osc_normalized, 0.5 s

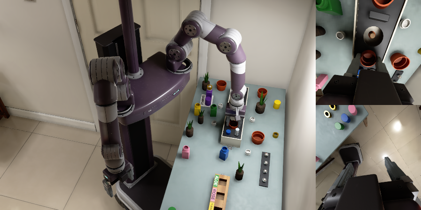R 300 -404 1053, 0 0 -100, 0 -100 0, 94. L 347 289 882, 1 0 -100, 87 50 1, 46. Base. Camera 954 -762 2210, -53 47 -71, 70 71 -5

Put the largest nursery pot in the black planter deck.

[0.000, 0.000, 0.000, 0.000, 0.000, 0.000, -1.00, 0.000, 0.003, 0.073, 0.001, 0.004, 0.001, -0.30, 0.000, 0.000, 0.000]
